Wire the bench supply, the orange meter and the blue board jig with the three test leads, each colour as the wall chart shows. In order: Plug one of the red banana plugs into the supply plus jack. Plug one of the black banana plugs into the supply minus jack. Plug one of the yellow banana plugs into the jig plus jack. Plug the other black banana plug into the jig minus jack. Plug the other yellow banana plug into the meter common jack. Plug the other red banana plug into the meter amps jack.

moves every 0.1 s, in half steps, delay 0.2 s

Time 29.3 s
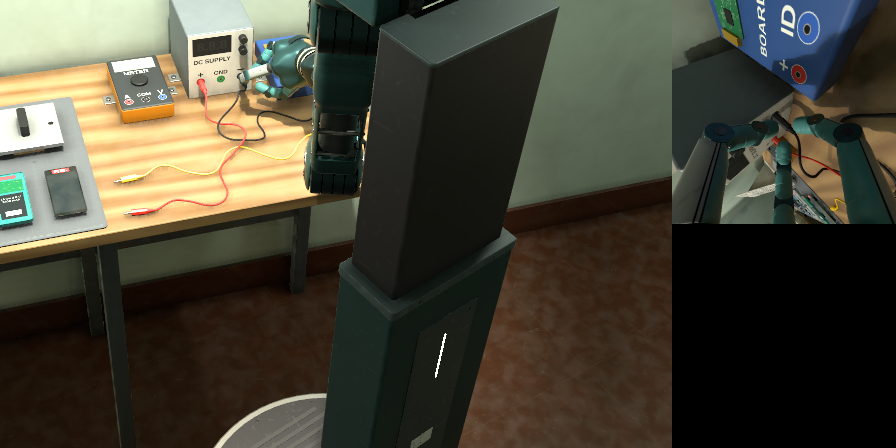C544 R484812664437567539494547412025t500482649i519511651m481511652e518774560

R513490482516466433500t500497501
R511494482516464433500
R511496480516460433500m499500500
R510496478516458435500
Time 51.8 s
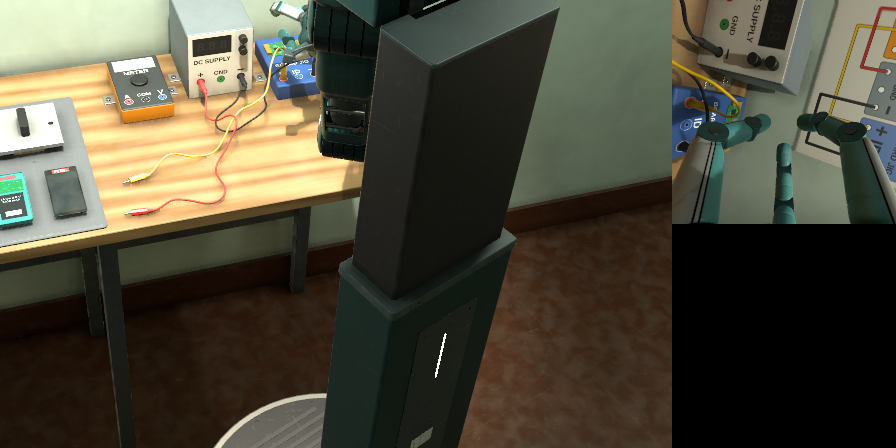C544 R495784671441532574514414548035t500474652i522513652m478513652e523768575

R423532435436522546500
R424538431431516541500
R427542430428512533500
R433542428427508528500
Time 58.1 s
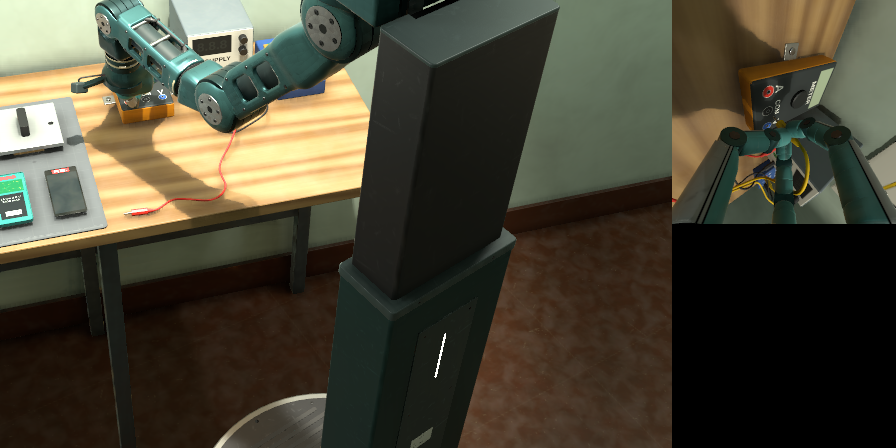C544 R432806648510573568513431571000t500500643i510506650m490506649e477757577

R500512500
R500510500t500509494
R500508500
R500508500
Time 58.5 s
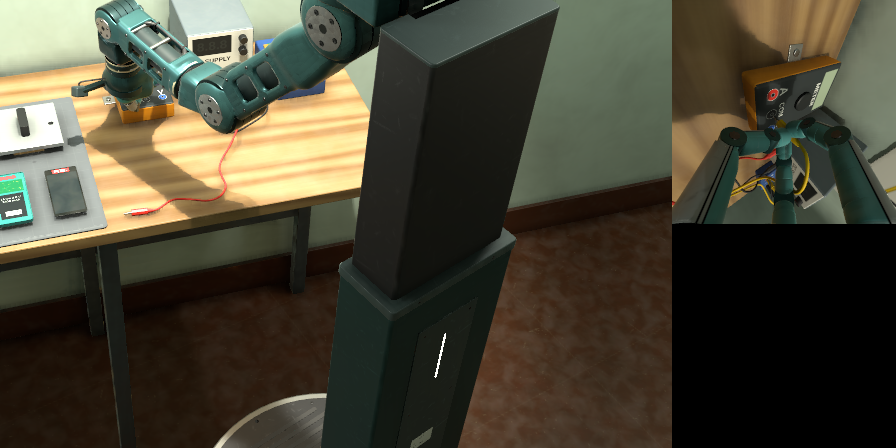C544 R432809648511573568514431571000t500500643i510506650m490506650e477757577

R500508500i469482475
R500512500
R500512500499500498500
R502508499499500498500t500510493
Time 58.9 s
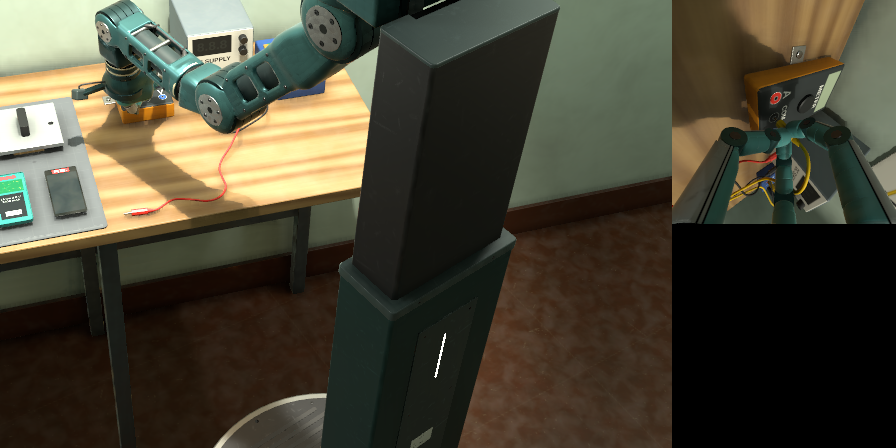C544 R432810648510572568514431571000t500500644i509505650m490506650e477757577

R500504500i469482474m530482475
hold
hold
R502508499
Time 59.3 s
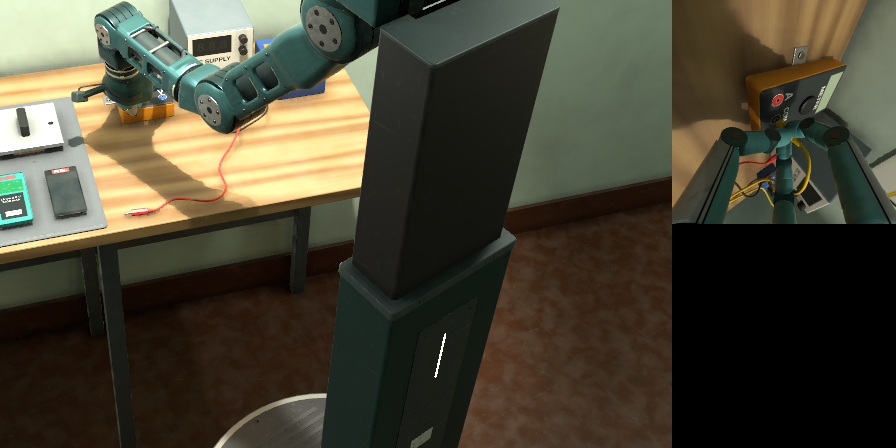C544 R432811648511572568514431571000t500500644i509505650m490506650e477757576

R500514500
R500518500
R502522499
R502526499
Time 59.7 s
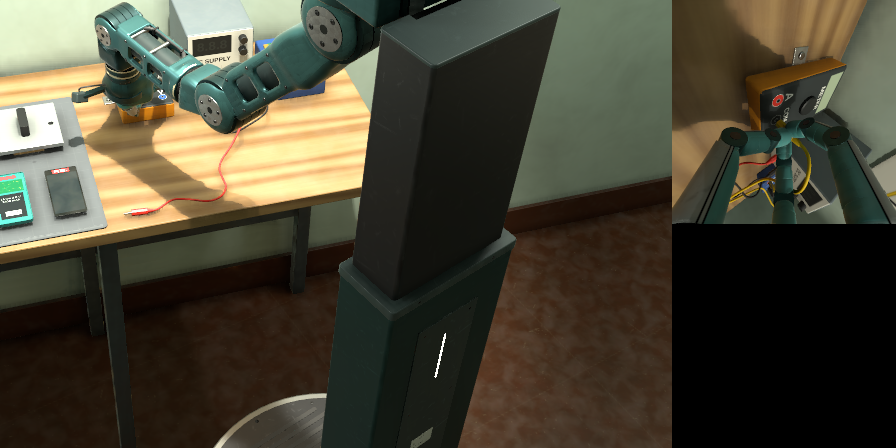C544 R432811648511572569514430571000t500500644i509505650m490506650e477756576

R502530499
R502528499
hold
hold
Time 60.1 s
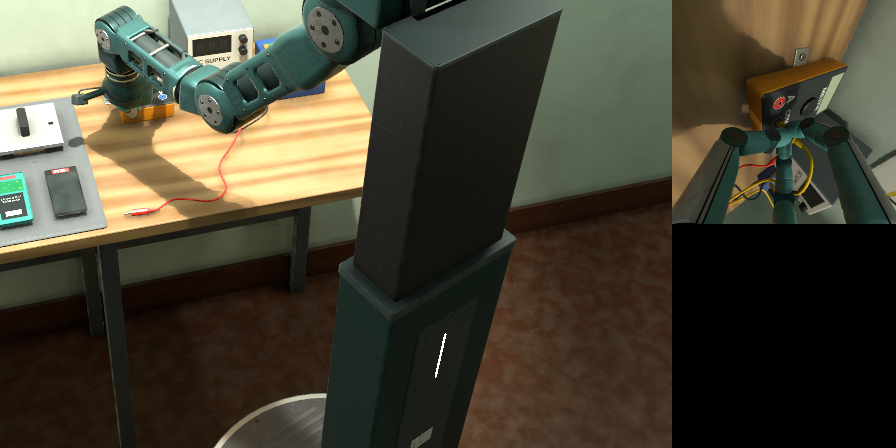C544 R432812648511571570514430570000t500500644i509505650m490506650e477756576

hold
R502510499498500499500
R499502498500502500500t500505497i475485481m525485481
R500500500t500493504i490494494m510494494
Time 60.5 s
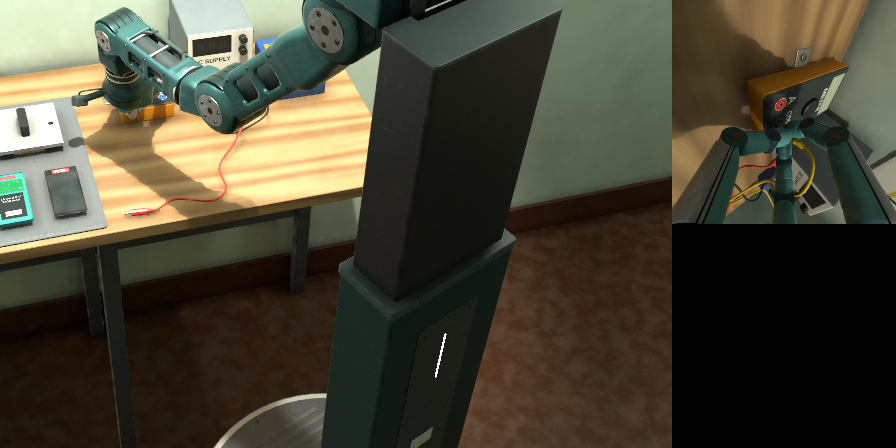C544 R432813648511571570514430570000t500500644i509505650m490506650e477756576

R501498502497500503500t500483508i505503501m496502501
R502494508487502512500t500481508i508505502m492504502
R504490513475508522500i509505502m491505502
R505488517469510528500i508505502m492504502
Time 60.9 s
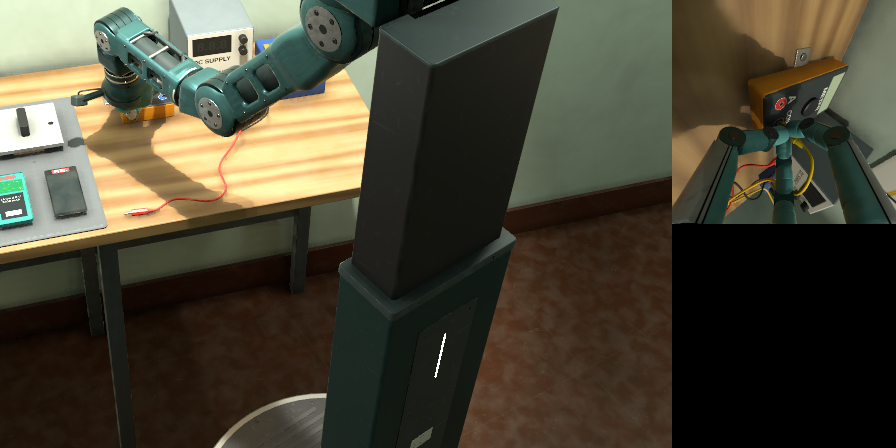C544 R432812647511571569515430570003t500494647i510506650m490506650e478757576

R506492513467508530500i503502501m497502501
R506494507467508530500i499500500m501500500
R505496503467510528500
R503498503467510528500
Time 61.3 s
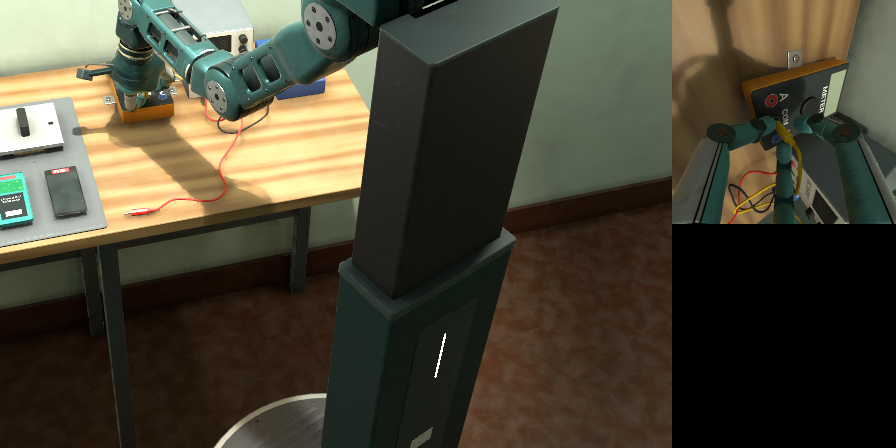C544 R433811650500585552531450581026t500480653i519511653m481511653e481755583

R504498505470508527500t500504500i498499500m502499500
R504500505482504518500t500506500i496498500m504498500
Rt500506500i496498500m504498500
R500500500498500501500t500506500i496497500m504498500
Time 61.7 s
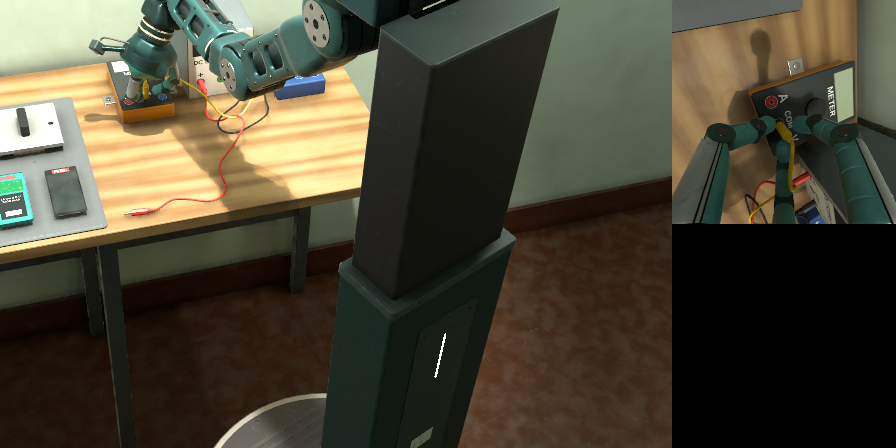C544 R433811650484594531545479587023t500481653i517510652m483510652e486751591

Rt500506500i496497500m504498500
Rt500506499i496497500m504498500
Rt500500499i498499500m504497500
Rt500508496i492495496m507496496
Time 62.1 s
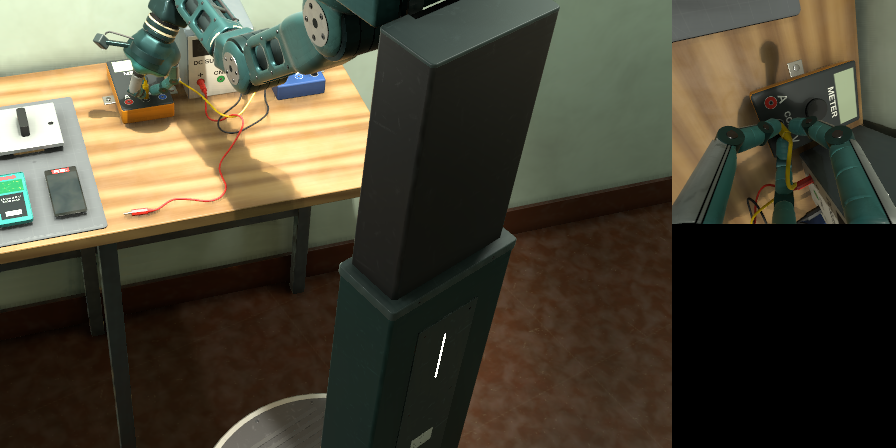C544 R433811650481594528546483587011t500488653i513507653m487507653e486750592

Rt500519490i479488486m521488486
Rt500528483i469482475m530482475
R500500500
Rt500528481i467481472m532481473
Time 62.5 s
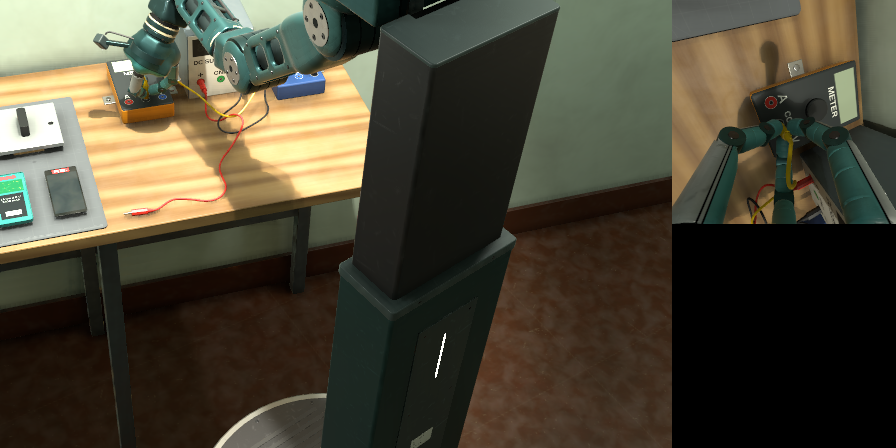C544 R433811650481594528546483587007t500490653i511506653m489506652e486750592

Rt500529480i466481470m533481471
hold
hold
R501506502
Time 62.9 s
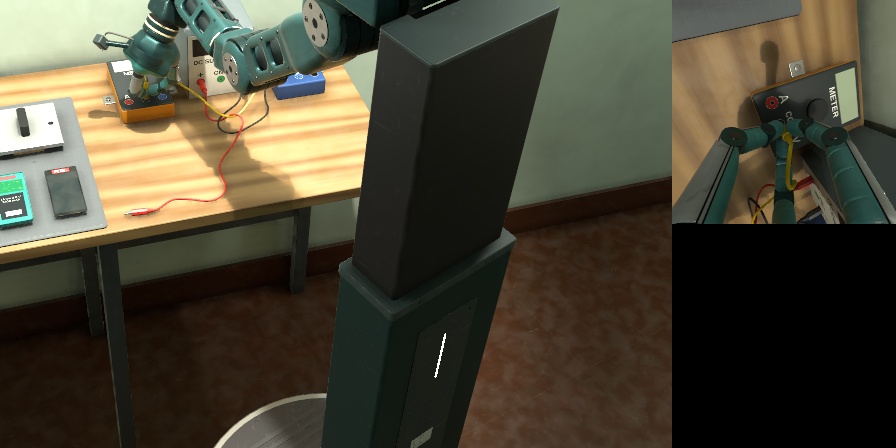C544 R433811650481594528546483587005t500491652i510506652m490506652e486750592

R501512502
R501516502
R501522502
R501526502
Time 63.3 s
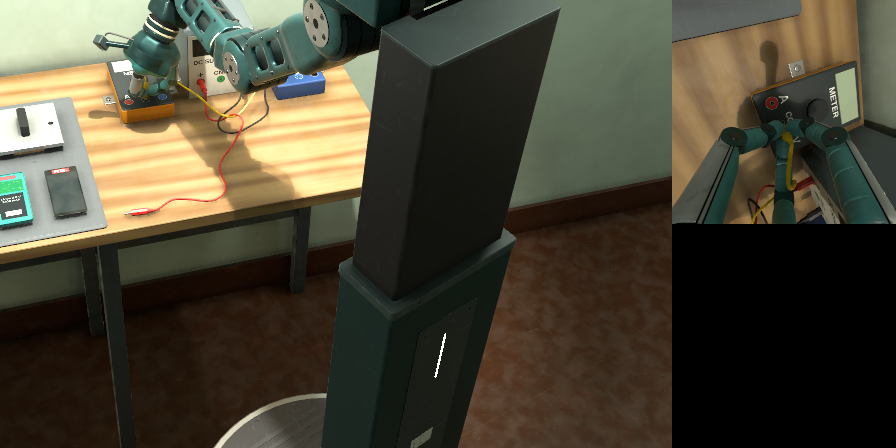C544 R433811650481594528546483587005t500491652i510506652m490506652e486750593

R501528502
R501528502
R502528501
hold
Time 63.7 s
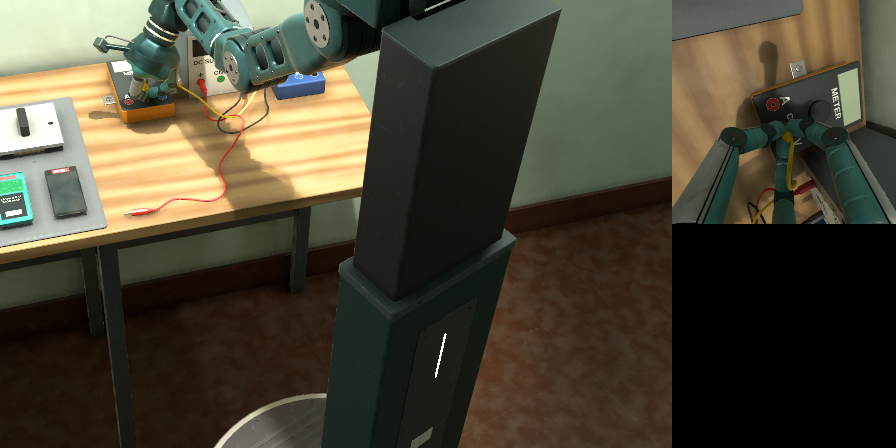C544 R433812650481594529546483587005t500491652i510506652m490506651e486750593

hold
R501518504t500528481i467481471m532481473
R502510501t500519488i475486480m524486482
R502504501t500501497i493496494m506496495
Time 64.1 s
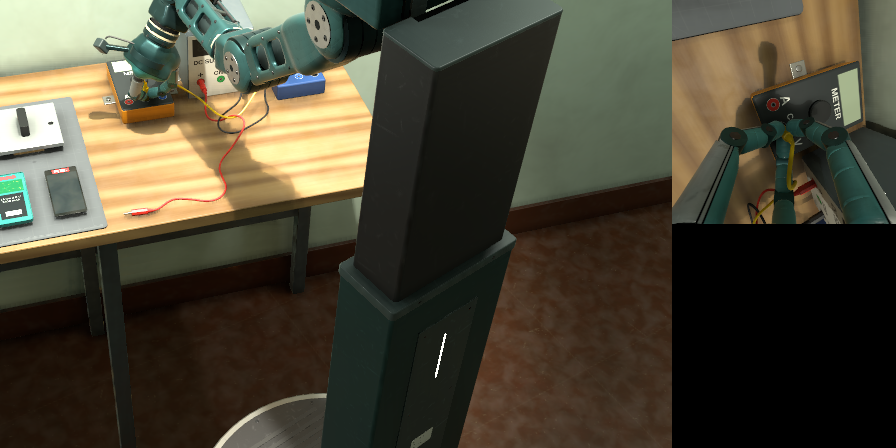C544 R433812649480594529546483587005t500492652i510506652m490506651e486750593

R502500501t500488501i507504500m493504501
R502496501t500486501i509505501m490506502
R500494500504500499500t500487501i510506501m490506502
R497496497514496490500t500495500i506503501m494503501
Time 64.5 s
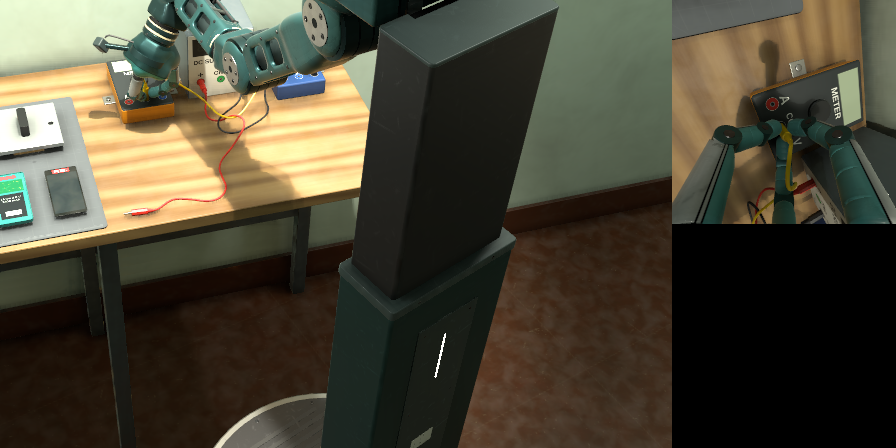C544 R433812650481594528546483587013t500485652i513508651m487507651e486750592

R496500495524492476500i501501500m499501500
R496502495531492470500t500501500
R494500495533492472500t500501500
R496502493533490472500
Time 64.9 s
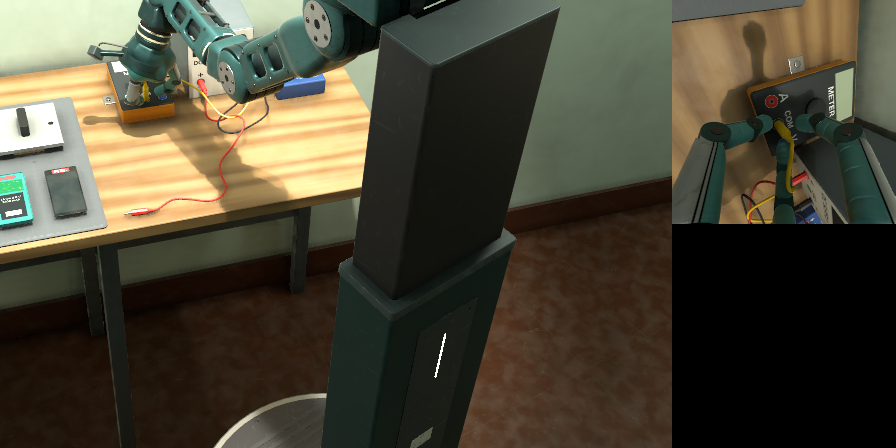C544 R433811650490591539539467586030t500476652i520512653m480512653e484752589

R496502493533490470500
R497504490533492470500
R497504490530492473500
R498504494518494484500t500499501
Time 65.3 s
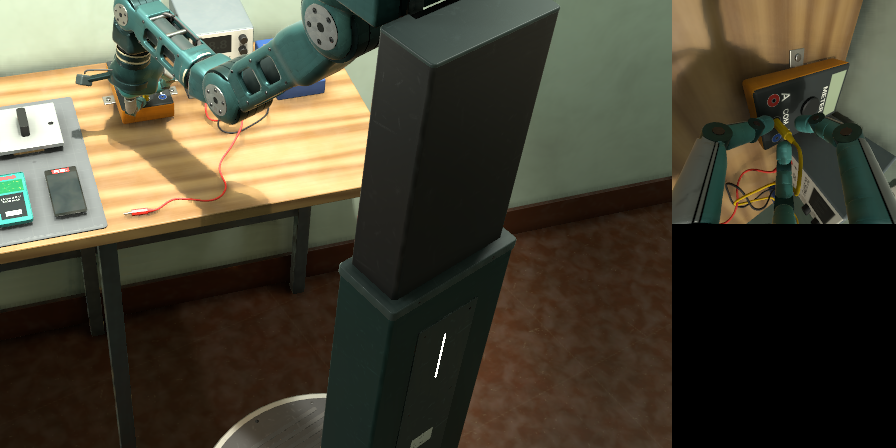C544 R433811649506579561523440576028t500478652i520511652m480511652e480756581

R499502498507498494500
hold
hold
R497478482497502503500t500497501
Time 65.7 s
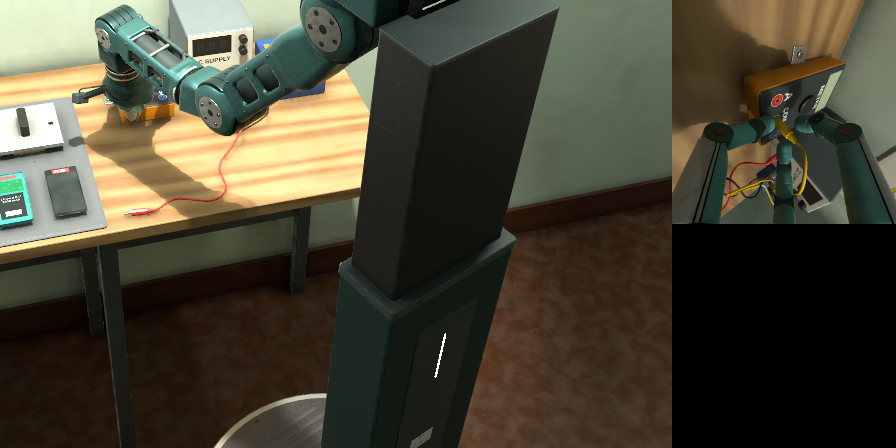C544 R432811648511571570514429569028t500479652i519511652m480511652e478757576

R496454464492506509500
R500450450479516521500t500499500
R507462444464524533500t500501500
R517480443455530540500
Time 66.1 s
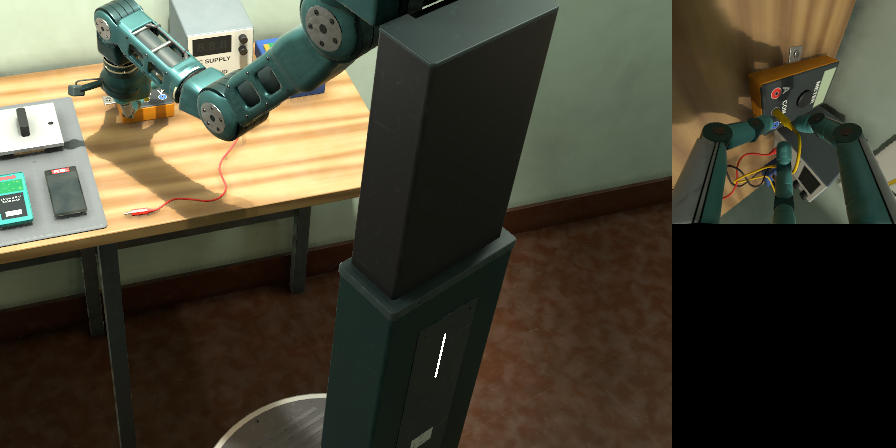C544 R432805643510575566520434572029t500477653i519511652m480511652e479759574

R524498441452530541500
R529508429452530543500
R532510418454532543500
R537512406454532543500
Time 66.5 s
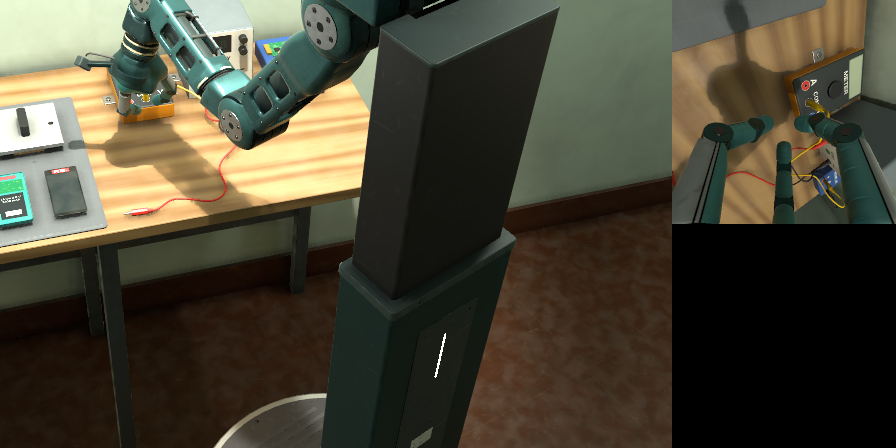C544 R435802629496593538551470580028t500478653i519511652m480511652e486762574

R539514399452532543500
R539514399452532543500
R537514406452530543500
R532514418452530543500
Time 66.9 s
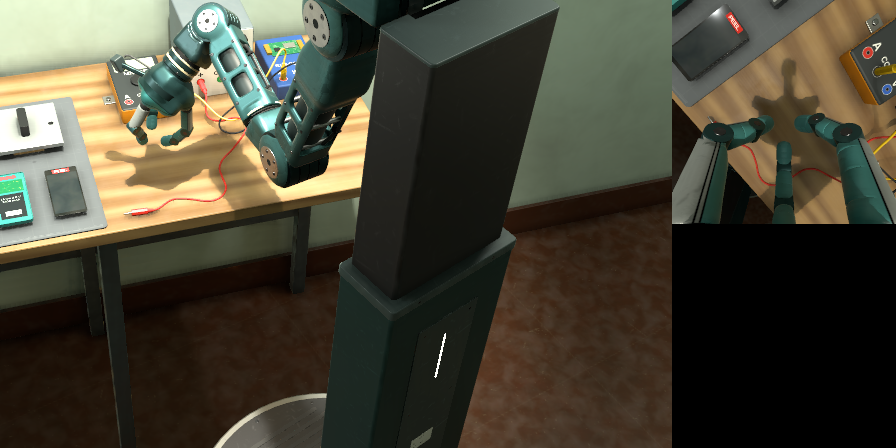C544 R443805608471595508572515568028t500478653i519511652m480511652e503772563

R527514430454532543500
R520518440454532543500
R513526452455530540500
R498538471469520528500
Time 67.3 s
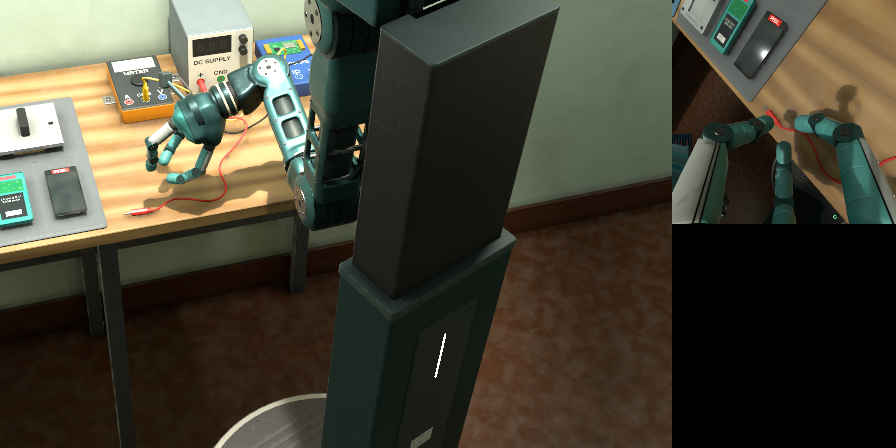C544 R449808590442581487572558538028t500478653i519511652m480511652e516776544

R486544487486510515500
R489530497495504506500
hold
hold
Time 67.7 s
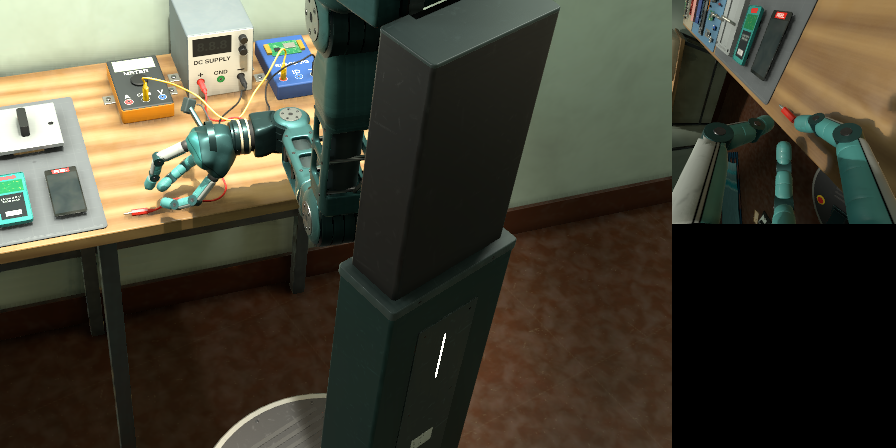C544 R447815584427566481563576516028t500478653i519511652m480511652e519776536

R500500500
R496502499
R480518497499494498500
R467532493499490498500t500502500i498499500m502499500
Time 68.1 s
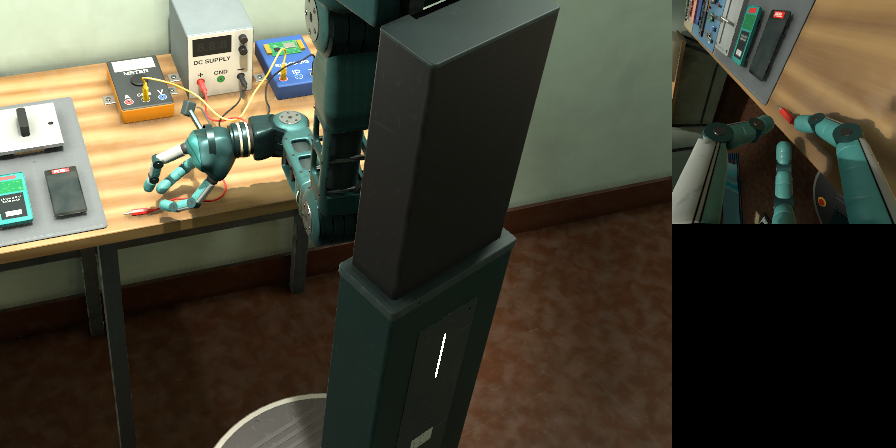C544 R447815584427565481563576516028t500478653i519511652m480511652e519776536

R467532493t500504498i495497498m505497498
R473526493t500503500i498499500m502499500
R486518494t500502499i498499499m502499499
R497512497t500509496i489494494m511494494
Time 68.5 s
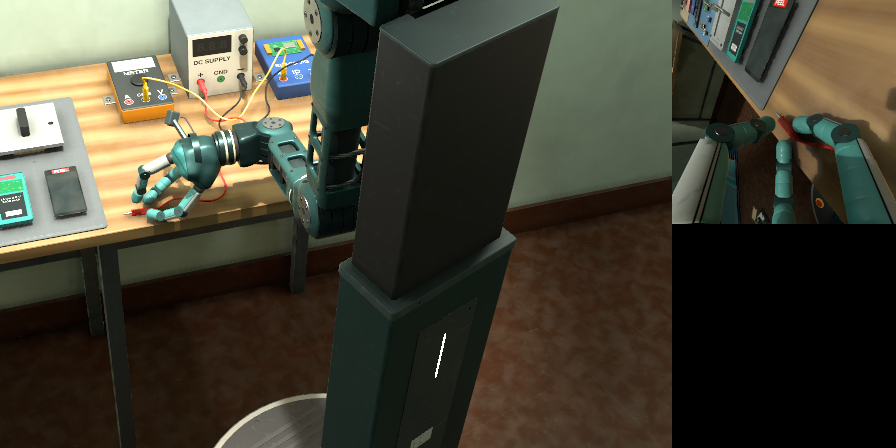C544 R441821583428566478563575519022t500481652i517510652m483510652e518776540

R500510500t500519491i478487487m522487487
Rt500521488i475486483m525486483
Rt500513493i479488486m521488486
Rt500508495i477487483m523486483
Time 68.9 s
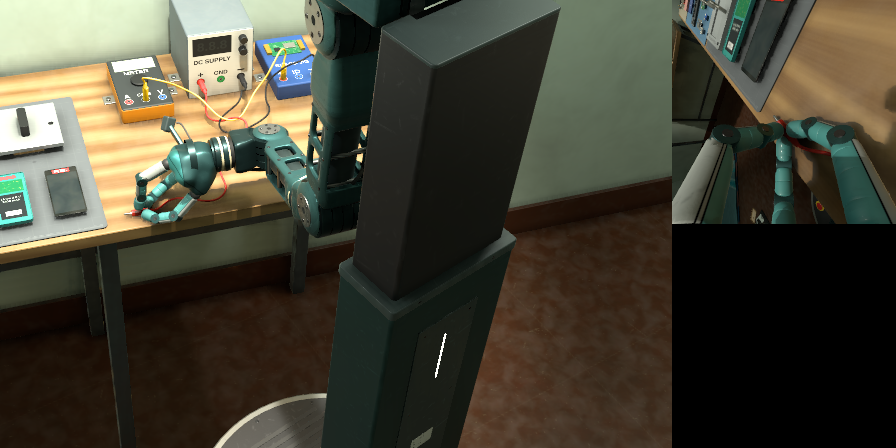C544 R440823582428566478563575519003t500494646i510506648m489506648e517776541

R500504500t500509493i474485479m526485479
hold
Rt500509494
Rm526485480
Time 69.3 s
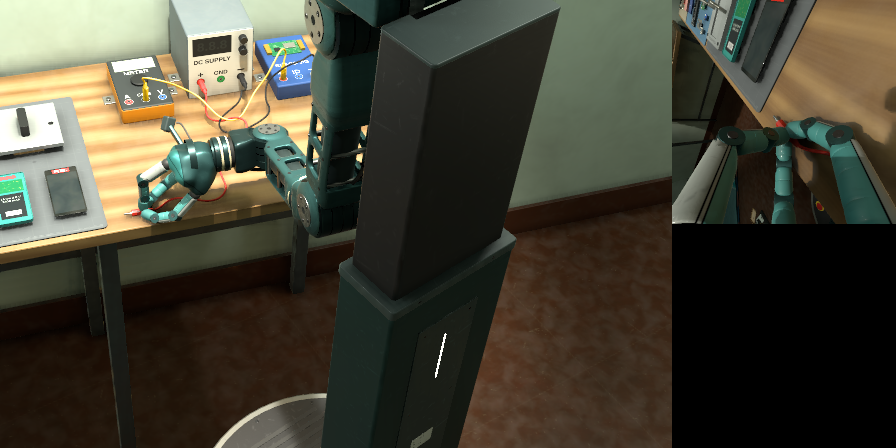C544 R440823582428566478563575519000t500498644i510506648m490506648e517776541

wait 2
R498480501508494491500
R497460505516488485500
R492458521528482475500
R487468541538474466500
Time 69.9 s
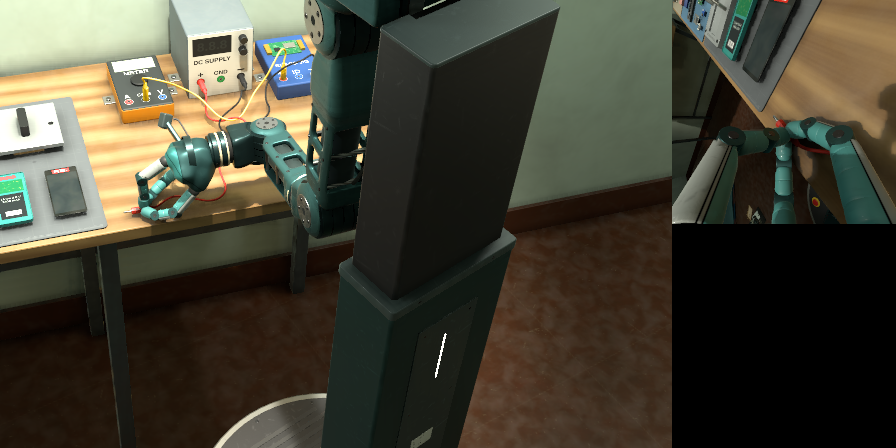C544 R440820582431570479565572524000t500499644i510506648m490506648e517776541

R482474559541470461500
R478478573543470460500
R475476584543472460500
R473474593543472460500
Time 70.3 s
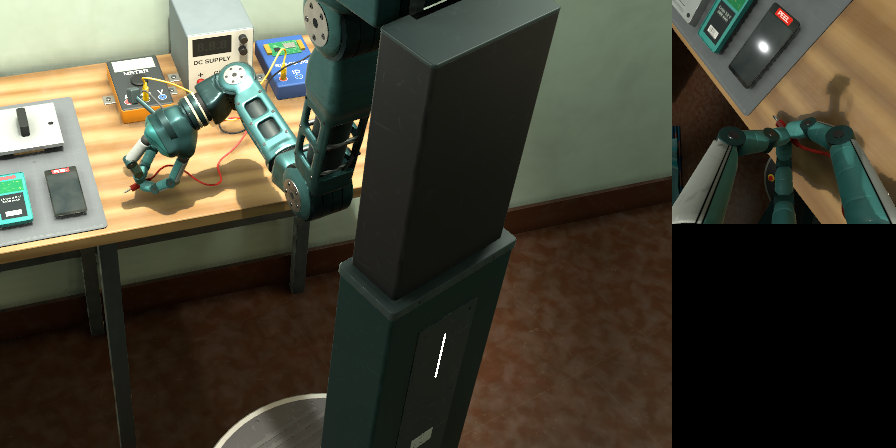C544 R437815593455589490573543554000t500499644i510506648m490506648e512776549

R471472602541472463500
R472472604539472464500
R472472604541472463500
R472474598543472460500
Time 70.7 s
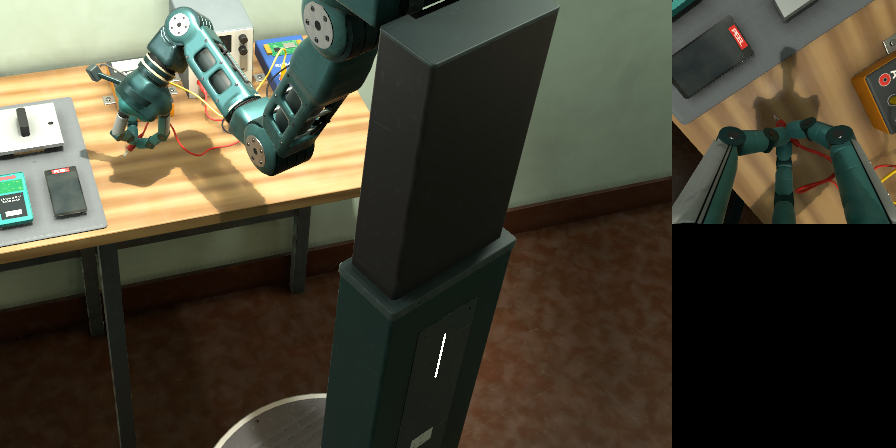C544 R432809614481597513565502576000t500499644i510506648m490506648e497769567

R475478586543472460500
R478480573543472462500
R482488561543470462500
R484496553543472462500
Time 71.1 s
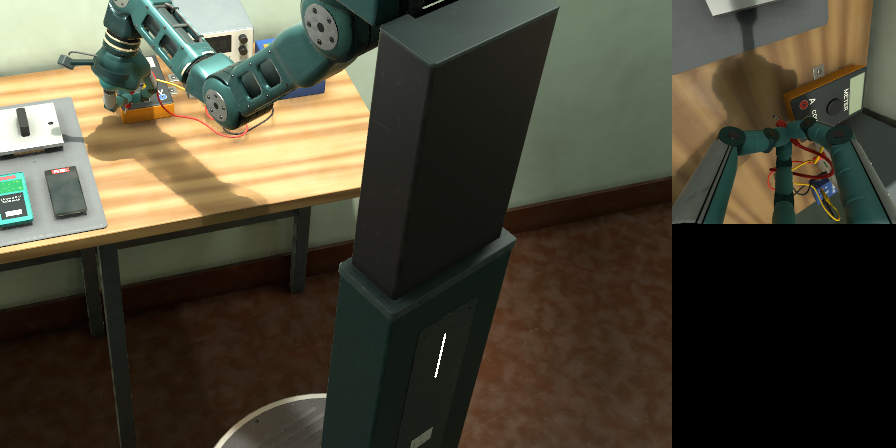C544 R427804635503591541542461582000t500499644i510506648m490506648e480757579

R490514530533478472500
R496530509520486484500
R502526499508494493500
Rt500510493i472484478m528484478
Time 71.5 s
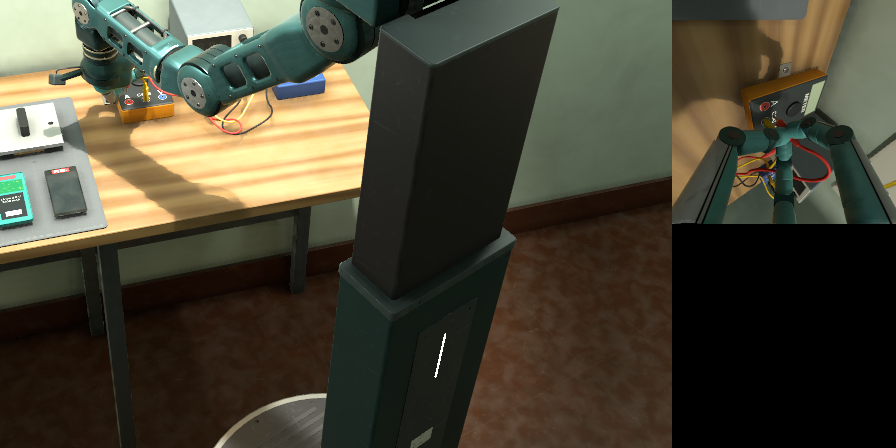C544 R424804645513575565515433573000t500499644i510506648m490506648e471751579

hold
R500502500500500500500
Rt500510494
R500500500
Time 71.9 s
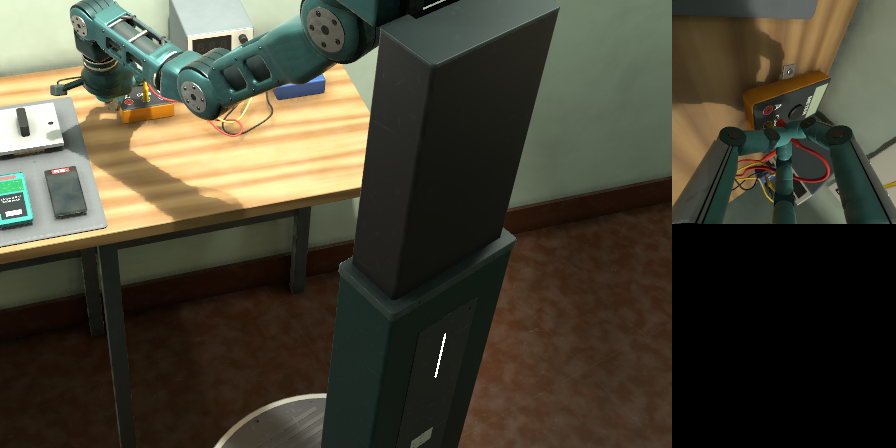C544 R425806645513573567513431572000t500499644i510506649m490506649e471751578

hold
R502504499t500511493i471483477m529484477
R502508499502502499500
R502510499
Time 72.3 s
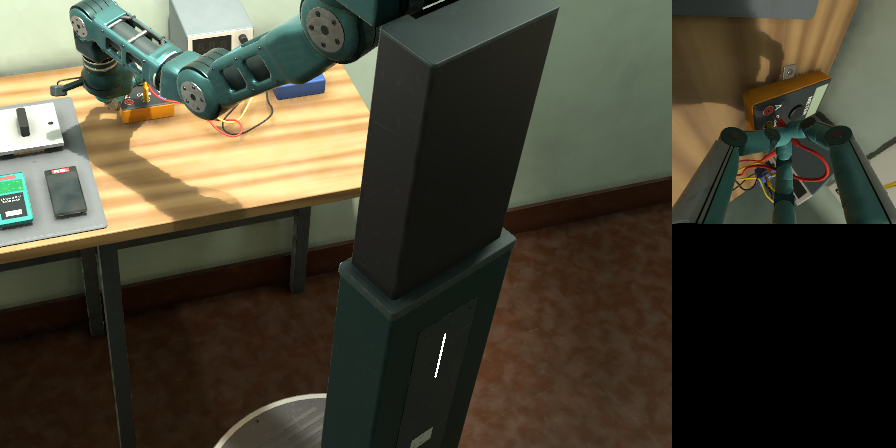C544 R424806645513573567513431572000t500499644i510506649m490506649e471751578

R500510500t500512492i471483476m529483476
R500510500
R500508500
R502510499i470483475
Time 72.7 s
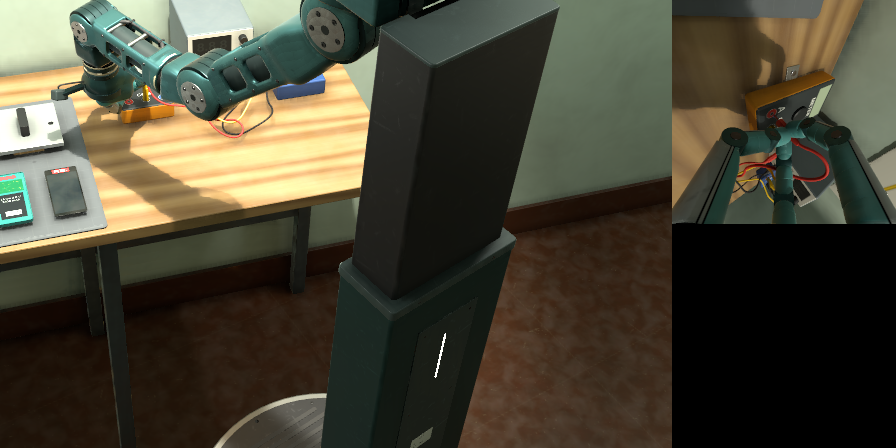C544 R425809645514572568513431571000t500500645i510506650m490506650e471751577

R501512498
R500500500500500500500
hold
Rm530483475
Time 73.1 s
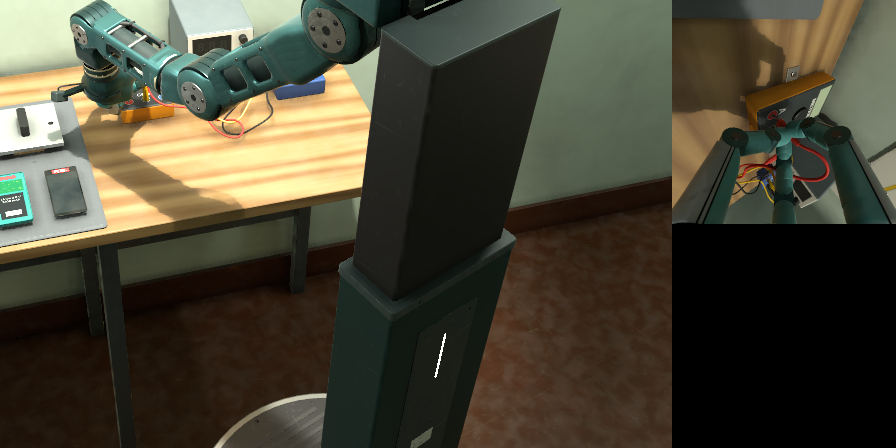C544 R425809645514572568514430570000t500500645i510506650m490506650e471751577

hold
hold
hold
R500496500498500501500
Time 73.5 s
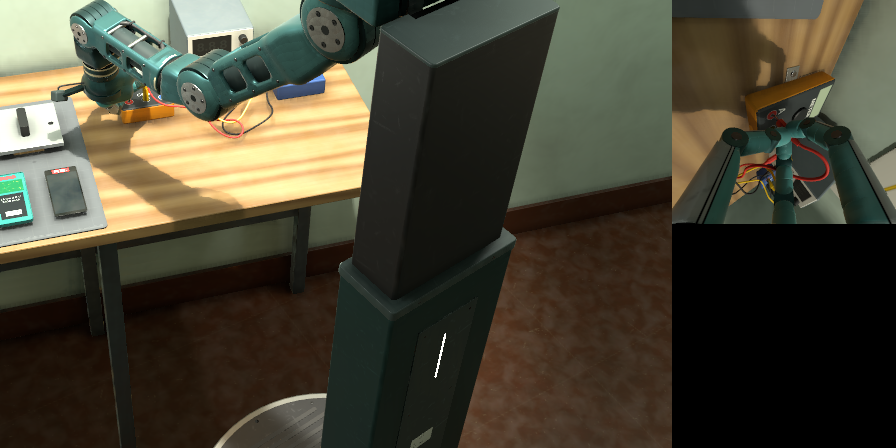C544 R425809645514572568514430570000t500500645i510506650m490506650e471752577

R502492499
R501494498501498502500
R501500498503496503500
hold
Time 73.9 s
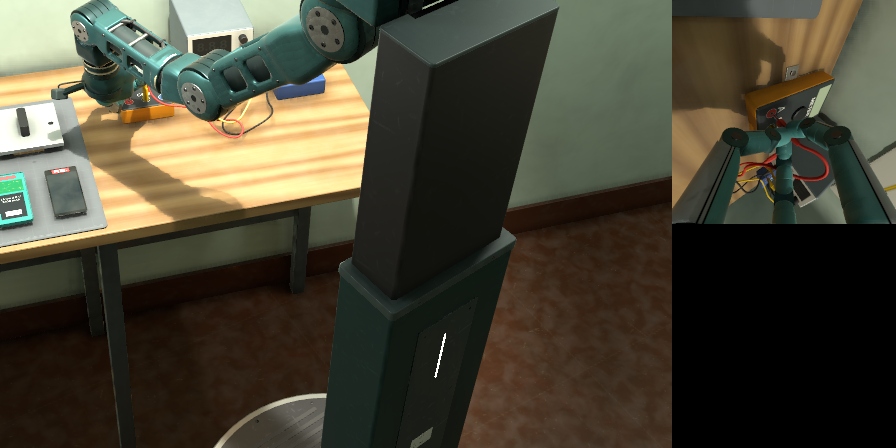C544 R425808645513572568514431571000t500500645i510506650m490506650e471752577

hold
hold
hold
R498502499502498499500
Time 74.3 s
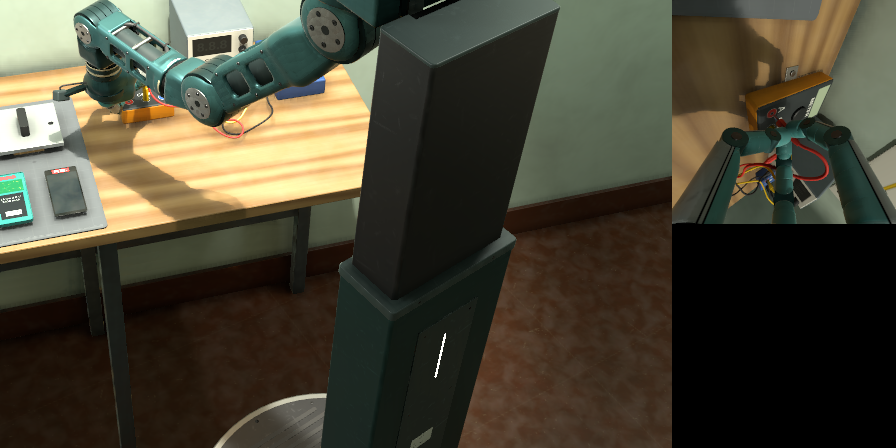C544 R425808645511572569513430570000t500500645i510506650m490506650e472753576

R498506499
R499508498502500499500
R500508500
R500510500
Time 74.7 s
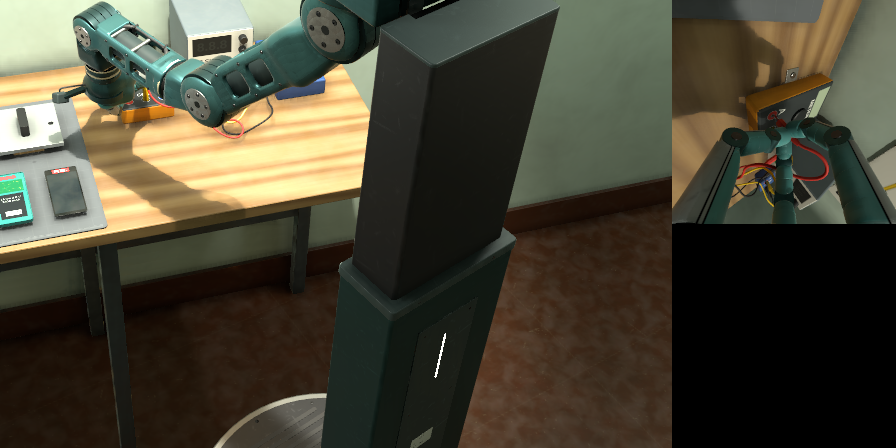C544 R425809645511571570513430570000t500500645i510506650m490506650e472753576

R501510502
hold
R498502501
hold
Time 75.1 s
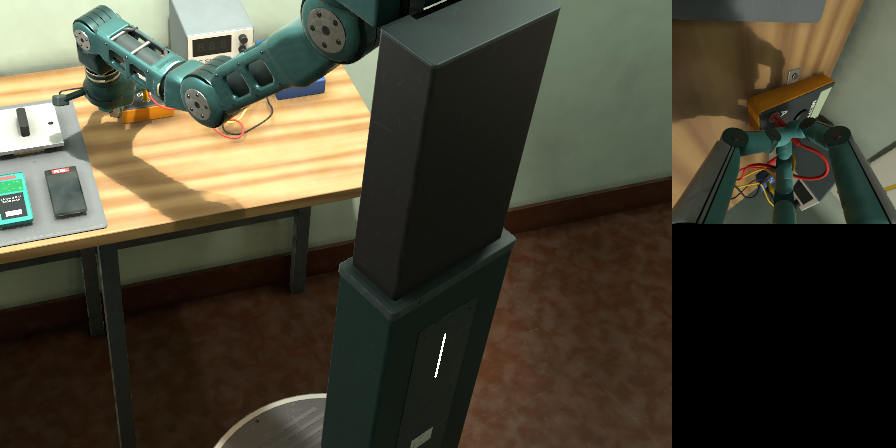C544 R425810645511570570513429569000t500500645i510506650m490506650e472753576

hold
hold
hold
R501502502
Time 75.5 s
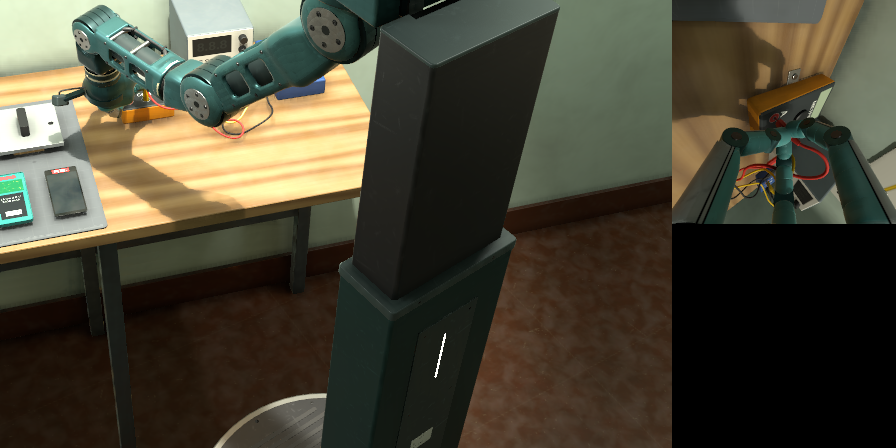C544 R424810645511571570513429569000t500500645i510506650m490506650e472753576

hold
R500506500
R500514500
R500520500
